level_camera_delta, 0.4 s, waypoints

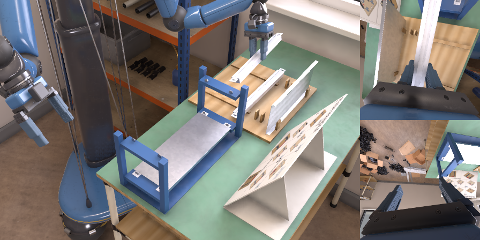R -299 705 721, 51 80 -30, 37 11 92, 94. L 297 872 1284, 6 94 -34, -80 25 55, 32. Camera 1070, 1 68 73, 100 -1 0

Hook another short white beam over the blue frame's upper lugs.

R499500500500500500500 L465441416494501488468
